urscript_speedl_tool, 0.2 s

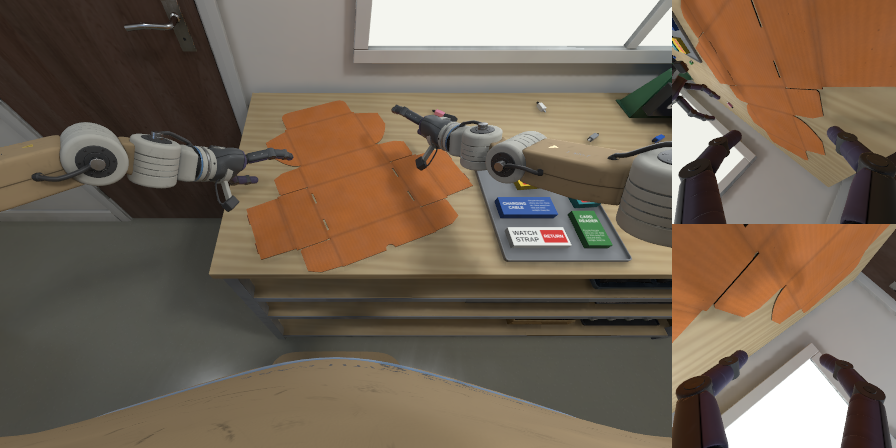R 183 488 596, -35 43 83, -77 -64 1, 84, tips 0 -51 146, 0 50 147. L -146 481 435, 55 65 52, -77 64 0, 100, tips 0 59 146, 0 -58 146. Base. Head 0 58. Camera 1400, 0 85 52, 100 0 0

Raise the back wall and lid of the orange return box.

speedl(in_tool([0.101, -0.089, 0.033, 0.02, 0.11, 0.01]), a=5) # right
rq_move(85) # right
set_thumb([0.000, 0.000, 0.000]) # right
set_index([0.000, 0.000, 0.000]) # right
speedl(in_tool([0.079, 0.079, 0.082, 0.01, 0.02, 0.01]), a=5) # left
rq_move(52) # left
set_thumb([0.000, 0.000, 0.000]) # left
set_index([0.000, 0.000, 0.000]) # left
set_base([0.000, 0.000, 0.00])
set_head([0.00, 0.00])
